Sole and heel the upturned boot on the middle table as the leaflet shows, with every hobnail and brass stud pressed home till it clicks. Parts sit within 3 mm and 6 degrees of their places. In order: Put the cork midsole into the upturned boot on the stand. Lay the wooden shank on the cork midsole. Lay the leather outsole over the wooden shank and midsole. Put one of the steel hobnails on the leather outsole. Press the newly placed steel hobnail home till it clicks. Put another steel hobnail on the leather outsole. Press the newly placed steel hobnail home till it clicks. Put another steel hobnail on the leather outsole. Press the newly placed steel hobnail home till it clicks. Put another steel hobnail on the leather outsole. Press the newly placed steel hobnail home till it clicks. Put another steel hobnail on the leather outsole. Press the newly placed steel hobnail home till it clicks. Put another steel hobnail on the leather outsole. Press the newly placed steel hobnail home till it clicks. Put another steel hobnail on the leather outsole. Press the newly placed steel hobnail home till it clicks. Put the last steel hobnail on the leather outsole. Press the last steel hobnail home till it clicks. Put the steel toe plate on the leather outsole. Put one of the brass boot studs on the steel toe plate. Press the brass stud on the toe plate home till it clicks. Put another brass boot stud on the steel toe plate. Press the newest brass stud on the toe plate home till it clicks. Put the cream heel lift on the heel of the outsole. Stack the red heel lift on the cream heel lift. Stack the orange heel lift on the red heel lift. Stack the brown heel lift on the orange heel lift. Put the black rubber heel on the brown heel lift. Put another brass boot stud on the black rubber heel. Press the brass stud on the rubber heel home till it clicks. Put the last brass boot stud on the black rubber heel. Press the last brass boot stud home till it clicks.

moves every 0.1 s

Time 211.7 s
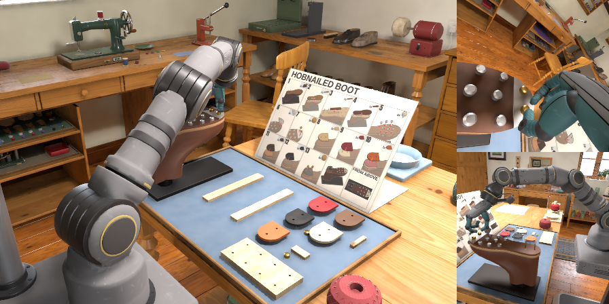C526 R495602535500600500491500600003t515528591i515550591m506536562e482556433

Rt500501500i500495500
Rt500502500i500495500
Rt500503500i501495500
Rt500504500
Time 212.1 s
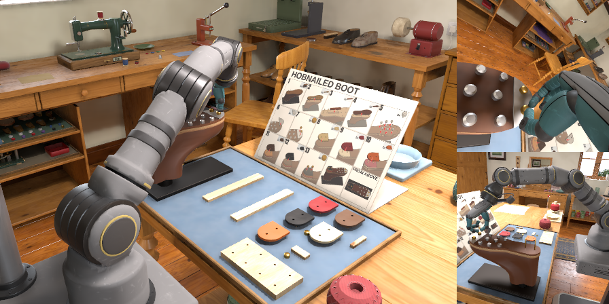C526 R495602535500600500491500600000t515530591i516545592m506536562e482556433

Rt500504500
Rt500504500
R500502499t500505500
R500505499t500501499i500498499
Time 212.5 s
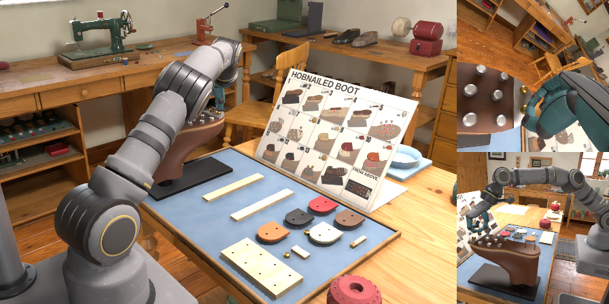C526 R495603535500600500491500600000t515534591i516543592m506536562e482556433

R500507499t500502498i500496498m500500498
R501508499m500500497
R501510499t501504498i501496498
R501511499m500500497
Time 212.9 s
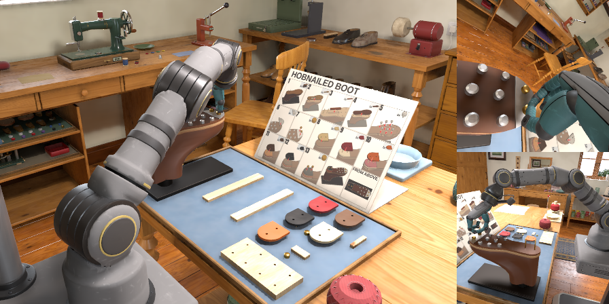C526 R495603535500600500491500600000t514534590i516542591m506536560e482556433

R501511499m500500497
hold
Rm500500497
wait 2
R501500499
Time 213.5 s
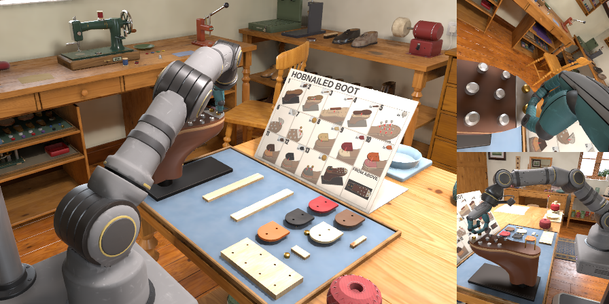C526 R495604535500600501491499600000t515534589i517542590m506536555e482556433

R501490499500500500500m500501499
R501482499
R500476499
R500479499
